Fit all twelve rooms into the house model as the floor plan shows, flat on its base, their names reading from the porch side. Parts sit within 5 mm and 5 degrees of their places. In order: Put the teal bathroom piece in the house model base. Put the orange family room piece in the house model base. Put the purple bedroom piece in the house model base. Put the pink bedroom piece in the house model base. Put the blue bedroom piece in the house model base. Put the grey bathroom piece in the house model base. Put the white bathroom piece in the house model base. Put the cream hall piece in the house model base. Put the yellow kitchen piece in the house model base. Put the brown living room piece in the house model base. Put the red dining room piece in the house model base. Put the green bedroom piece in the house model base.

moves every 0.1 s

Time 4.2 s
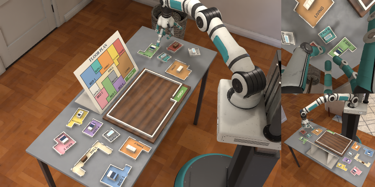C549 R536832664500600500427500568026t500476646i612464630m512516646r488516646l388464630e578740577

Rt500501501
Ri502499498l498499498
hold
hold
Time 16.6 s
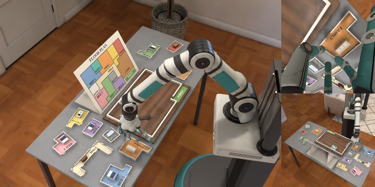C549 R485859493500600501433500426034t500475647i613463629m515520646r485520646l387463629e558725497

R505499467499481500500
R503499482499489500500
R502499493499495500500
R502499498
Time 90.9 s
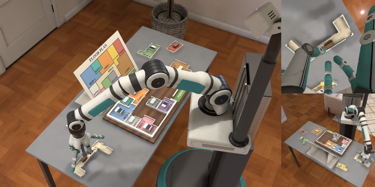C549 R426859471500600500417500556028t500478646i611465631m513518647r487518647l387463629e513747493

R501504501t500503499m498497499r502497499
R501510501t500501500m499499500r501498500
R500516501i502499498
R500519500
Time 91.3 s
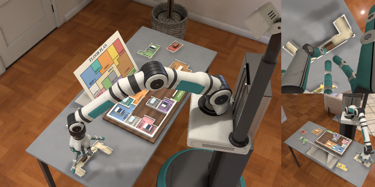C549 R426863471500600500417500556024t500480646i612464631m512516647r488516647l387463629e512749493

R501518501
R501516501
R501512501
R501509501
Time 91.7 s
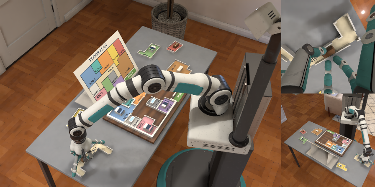C549 R426871471500600500417500556025t500479646i613464629m512517647r488516647l387463629e509754492

R501505501
hold
R501500500
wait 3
Rt500503500m498497500r503497500
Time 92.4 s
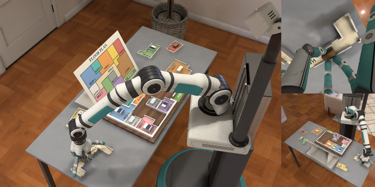C549 R426873470500600500417500556025t500479646i613464629m512517647r488516647l387463629e509755492

Rt500505500m497495500r504496500
Rr504496500
Rt500505500m497495500r503495500
Rt500501500m497495500r503495500
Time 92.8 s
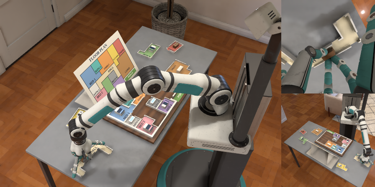C549 R426873470500600500417500556015t500484647i613464629m509512647r492512647l387463629e509755492

Rt500499500m497495500r503495500
Rt500504498m498497498r502497498
R502501501t500509495i498501502m497496496r503496496l502501502
Rt500513493i494502505m495495494r505495494l506502505
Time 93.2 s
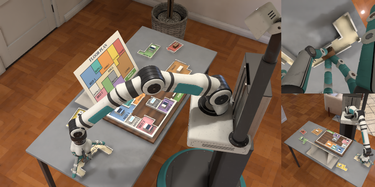C549 R426873470500600500417500556011t500484647i613464629m508510647r493510647l387463629e509754492

Rt500512494i492502507r504494495l507502506
R501497501m496494496r504493496l506502505
R501492501t500510495i494502505m496493496l506502505
R501485502i494502505l506502505
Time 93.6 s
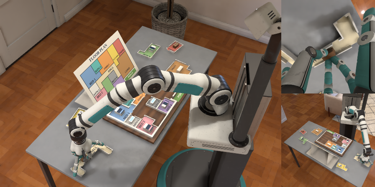C549 R426872470500600500417500556011t500486646i605466636m507511646r493511646l395466636e509754492

R503479503l506502504
R508475508l505502504
R515473517
R524474529r504492495l504501502
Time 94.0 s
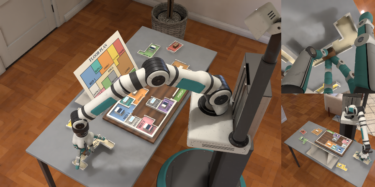C549 R430861476500600500417500556011t500485646i599468640m507511646r493511647l401468640e514745495

R533479539501499499500m497492496l501500500
R538486546
R541492548501499499500l502501501
R542496549501499499500r503492496l505502503
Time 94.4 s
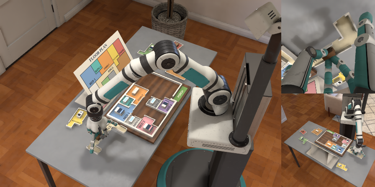C549 R445856493500600501417500555011t500485646i599468640m508511646r493511646l402468641e524730503

R542498550501499498500
R542499550501499498500
R542499549501499499500
R542498549501499499500
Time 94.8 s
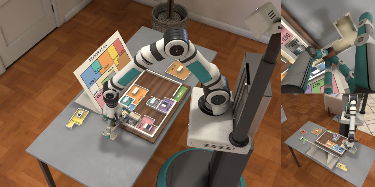C549 R463856514501600502416500554011t500485646i599468640m508511646r493511646l407470644e534721513

R542498550501499499500
R541499550501499499500
R541499549501499499500
R541500549501499499500
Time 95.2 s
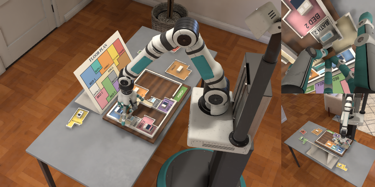C549 R483856538502600502415501552011t500485646i599468641m508511646r493511646l407470644e544715521

R540502548501499498500
R535505542
R527508533501499499500
R518509522
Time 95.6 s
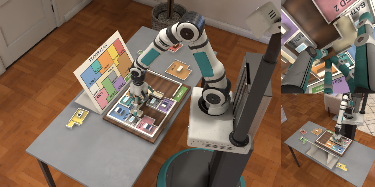C549 R497859554503600503414502551011t500485646i599468641m508510646r493511647l407470644e549713528

R510509511
R504507504
hold
hold
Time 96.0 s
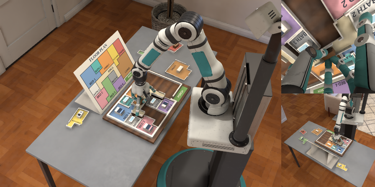C549 R499861556504600503414502551011t500485646i599468641m507510646r493511647l407470644e548715530

hold
R500500500m498493496r502491495l501500500
R500503500
R500504501500501500500
R500504501l503501501
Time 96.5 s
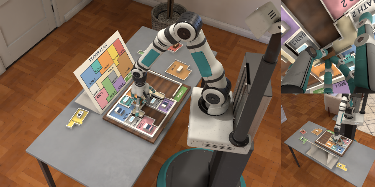C549 R498863556504600503414502551011t500485646i599468641m507510646r493510646l408470644e547715531

R501503500
R501504500
R501504500
R500504499
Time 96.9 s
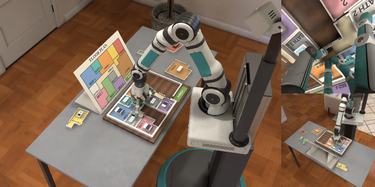C549 R498865556504600503414502552011t500485646i599468641m507510646r493510646l411471645e545716531

R500504498
R500504498
R500504499
R501505500
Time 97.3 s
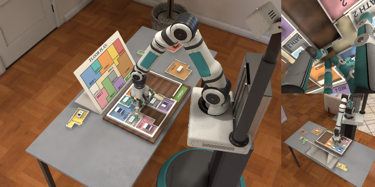C549 R498867555504600503414502552011t500485646i599468640m508510646r493510646l411471645e543717532

R501504500
hold
R501499500
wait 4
Rt500511494m499493497r502492496
Rt500506497i501500500m499496499r501496498
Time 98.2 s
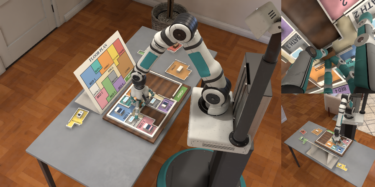C549 R498868555504600503414502552011t500485646i599468640m508510646r493510646l411471645e543718532

R501499500t500501500m500499500r500499500
R501498500t500499500m500501500r499500500
Rm501501500r499500500
Rt500499499i499500501r499501499
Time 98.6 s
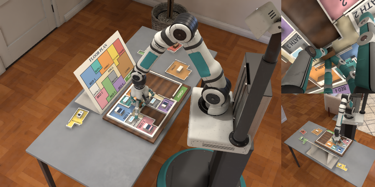C549 R498867555504600503414502552014t500483647i600468640m508512646r492511647l411471645e543718532

Rt500499499i500500501m501501499
R501497500t500496499i499500501m503503499r497504499
R501494500t500492500i506498495m505507500r494507500l489496494
R500490500t500490500i509497493m507510501r493510501l487496492
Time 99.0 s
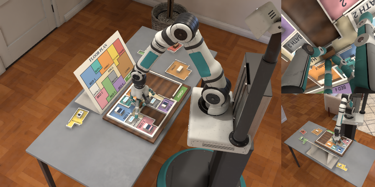C549 R498866555504600503414502552021t500479646i599468640m510514645r490514645l409470644e544717531

R499486499500501500500t500489500i508498494m508511501r492511501l487496492
R493484497500504501500t500491500i506498495m507510501r493509501l488496491
R483485492500509501500i504499496r495506500l491497494
R471489487500514501500i504499497l493498495
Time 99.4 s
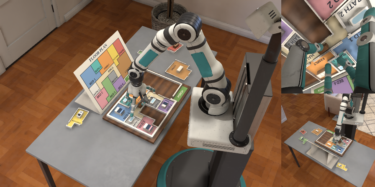C549 R494860554503600503418501558047t500468646i606466636m518525647r482525647l394465634e546715529

R460494482500520501500i505498496l495498496
R452497479500524501500i504498496l496499497
R448498477500526502500i504499497
R447499477500527502500i504499496
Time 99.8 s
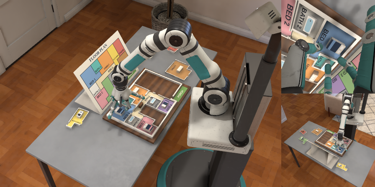C549 R470859543503600503447499585050t500467646i610464632m519527647r480526646l387463629e537720525

R446499478499527502500
R445499480499527502500
R445499482500527502500
R444499486500526502500
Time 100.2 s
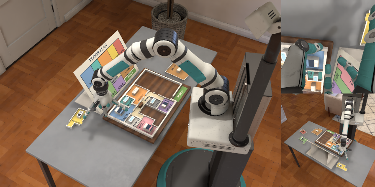C549 R449859536502600502480499598050t500467646i612464629m519527647r480526646l387463629e524730522

R443499492499526502500
R444499502499527502500
R447499511500526502500
R454499517500523502500
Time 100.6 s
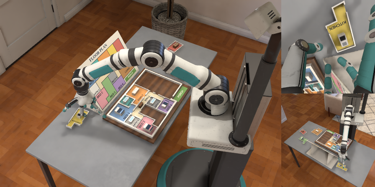C549 R422859536501600501524499597050t500467646i613464629m519527647r480526646l387463629e512746523

R465499518500518502500
R477499515500512502500
R489499509500506501500
R496499503500502501500
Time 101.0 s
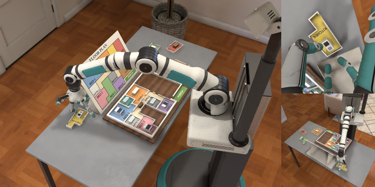C549 R413859542500600500539500592050t500467646i613464629m519527647r480526646l387464629e506758526

R500499501
hold
hold
hold
R501504500
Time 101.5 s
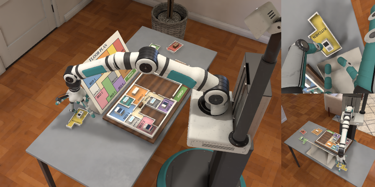C549 R412859542500600500539500592050t500467646i613464629m519527647r480526646l387463629e506758526

R501511500
R501518501
R501520501
R501520501
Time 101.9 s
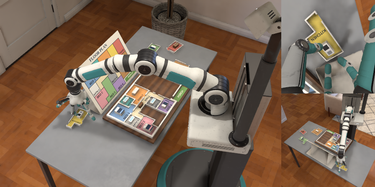C549 R412866542500600500539500592050t500467646i613464629m519527647r480526646l387464629e505762526

R501518500
R501514500
R501509500
R501505501
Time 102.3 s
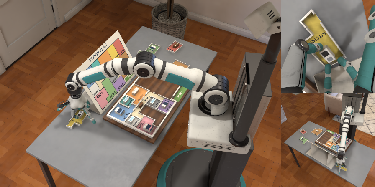C549 R412872541500600500539500592050t500467646i613464629m519527647r480526646l387463629e503765526

R501503501
hold
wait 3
Rt500501500m499498500r501499500
Rt500504500m497495500r503497500
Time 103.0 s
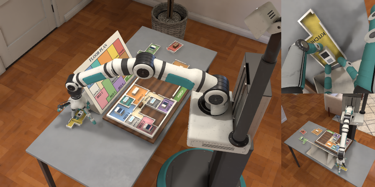C549 R412873542500600500539500592050t500467646i613464629m519527647r480526646l387463629e503766526

hold
Rt500504500m497495499r503497500
Rt500504500m497495499r503496500
Rt500501499m498498499r501499499
Rt500505498i497501502m497496498r502496498l502500501
Rt500509496i494502505m495494497r504494497l505501504
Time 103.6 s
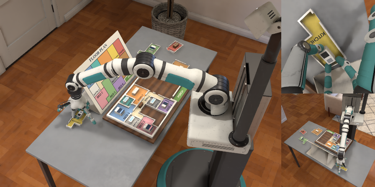C549 R412873542500600500539500592042t500470647i612464629m517522647r483524647l387464629e503766526

Rt500510496i494502505m494493496r505493497l506502505
R501494500i494502505r506493497l506502505
R502489500i494502505l506502505
R503482500i494502504m495496498r507492496l506502505
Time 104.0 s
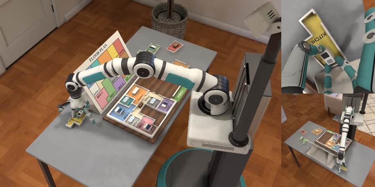C549 R412872542500600500539500592039t500473646i606466635m516520646r482524647l394465635e504765526

R506477498499498500500i494502504l506502504
R515472492499494500500i494502504m494497498l506502504
R525472486500490499500i494502504l506502504
R537476482500485499500i494502504m494498498l507502504
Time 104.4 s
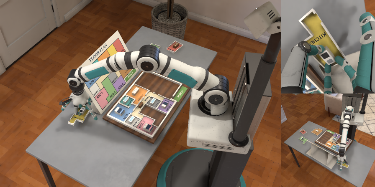C549 R418861538500600500531500595038t500473646i598468640m515519646r482524647l401468640e509752524

R548483481500481500500i494502504l507502504
R556489487499479500500i493502503l505502503
R560493498499478499500i494502503m494498498r508492496l504502502
R558497516499478499500
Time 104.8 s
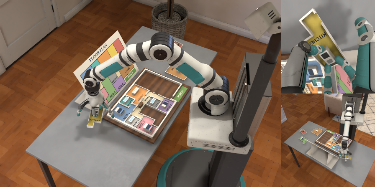C549 R438856532499600500505500600038t500473646i591470644m515520646r482523647l408470644e522732521

R554499531499479499500
R549500541500479499500r508492495l502500501
R544499546500479499500
R542499548500479499500
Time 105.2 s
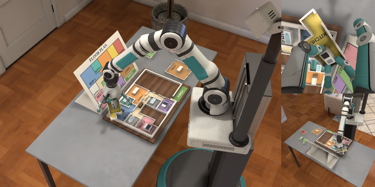C549 R462856548500600499469501595038t500473646i589471645m515520646r482524646l410471645e533723528

R541499550500479499500
R540499550500479499500m493499498r509492495
R539499550500480499500
R539499551500480499500
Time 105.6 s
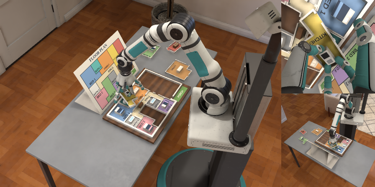C549 R478856567501600499444502583038t500473646i589471645m515520646r482524646l411471645e542720537

R538500551500480500500
R536501550500481500500
R534503548500482499500
R528507540500486499500
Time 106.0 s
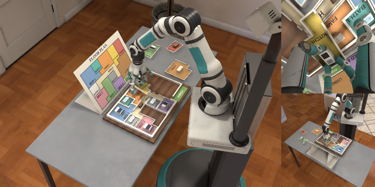C549 R494857588501600498422502563039t500473646i589471645m515520646r482524646l411471645e548720546

R521511531500489500500r510491495
R512513518500493500500
R506511508
R502506502
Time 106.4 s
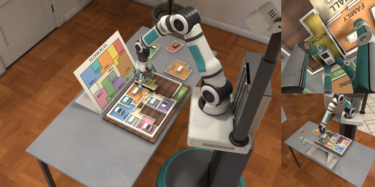C549 R502862600502600497414503551039t500473646i589471645m515520646r482524646l411471645e548724553

R501501500501500500500
hold
hold
hold
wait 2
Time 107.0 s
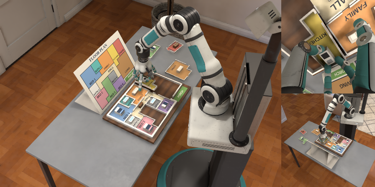C549 R502863600502600498414502551039t500473646i589471645m515520646r482524646l411471645e548724553

R500499498
hold
R501499499t499507497m493500498r511491494
hold
hold
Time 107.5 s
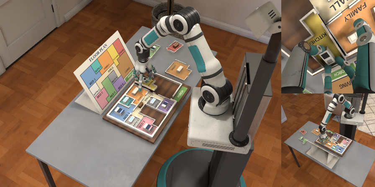C549 R502863600502600498414502551039t500473646i589471645m515521646r482524646l411471645e548724553

R501500500501498501500r510492495
R502501499502495502500
R502502498503495503500
R502503499
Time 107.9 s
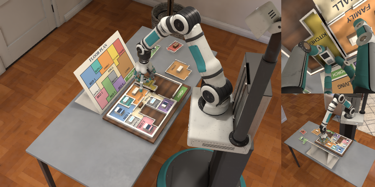C549 R502864600499600501411498546039t500473646i589471645m515521646r482524646l411471645e548723552

R501504500500499501500
R500504500
R500504499
R499504499
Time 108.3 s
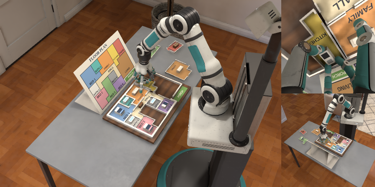C549 R502866600498600501411498546039t500473646i589471645m515521646r482524646l411471645e547724553

R499504499
R498503499
R498503499
R499504499
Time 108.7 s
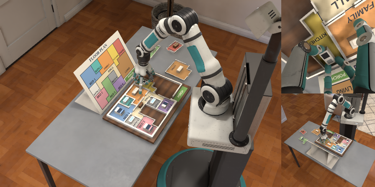C549 R501868599499600501411498546039t500473646i589471645m515521646r482524646l411471645e546725554

R500504499t499506497m494499498r511491494
hold
R501499500
Rt499506498m494500499r510493495
hold
Rt499507498r511492495
Rt499507498r511491494
hold
Rt499504498m496500499r507494497
R500499499t500501500m499500500r501499500
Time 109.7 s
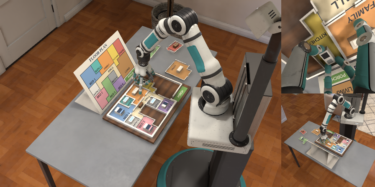C549 R501868599499600501411498546039t500473646i589471645m515521646r482524646l411471645e546726554

R501498499t500499500m500501500r500501500
Rm501501500r500501500
R501499500t500499500m501501500
Rt500499500m501501500r500501500
R501497500t500497499m501503499r499502499
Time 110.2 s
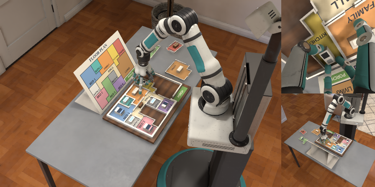C549 R501868599498600501411498546043t500471646i589471645m517522646r481526647l411471645e546726554

R501494499m501502500
R501490500t500499500r500501500
R503485501i508497496m502503500r501500500l492498496
R508482504t500499501i515495491l487496492
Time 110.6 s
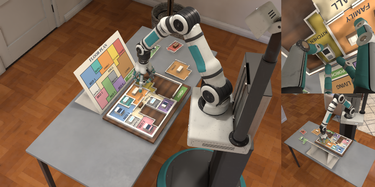C549 R502863600498600501411498546047t500469646i592470644m518524646r481527646l408470644e548723552

R517484509500501500500i516495490m502502500l483495489
R528487516500502500500i514495490l485495489
R540492523500503500500i511496491m500501501l489497492
R549496528500503499500l492498494
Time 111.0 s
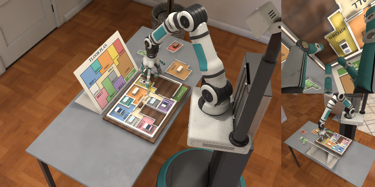C549 R515859608498600501413498549049t500468646i609464632m519526646r481527646l391465632e555720553

R553498530500503499500i505499496
R554499530500503499500i503499498l498499498
R554500530500503499500
R553500530500503499500
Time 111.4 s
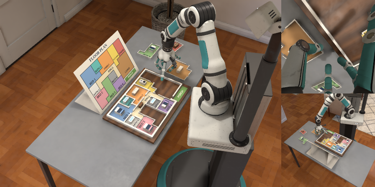C549 R539859621499600500415499552049t500468646i613463629m519526647r481527646l389464631e565720558

R552499530500503499500l498499498
R547499527
R538500521500502499500
R526499514l499500499
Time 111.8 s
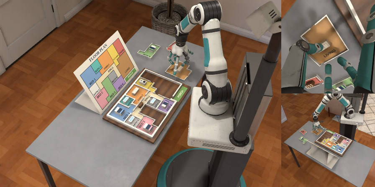C549 R556859631499600499416500555049t500468646i613463629m519526647r481527646l387463629e573722564

R514499507
R505499502
Rl498499498
hold
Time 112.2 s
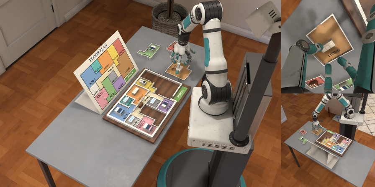C549 R560859633500600500417500555049t500468646i613463629m519526647r481527646l388464630e575722565

Rl498499498
hold
R500502499t500503500m498497500r501498501
R500507499t500505500m497496500r502497501
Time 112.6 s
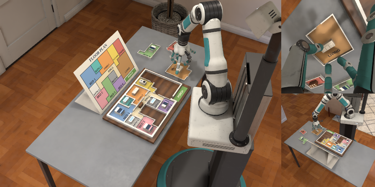C549 R560859633500600500417500555048t500468647i613463629m519526647r481527646l387463629e575722565

R500513499m497495500r502496500
R500518500t500505500m497495500r503495500
R500520500t500501499m499498499r501498499
R501520499t500505498i499501501m497496498r503496498l502501502
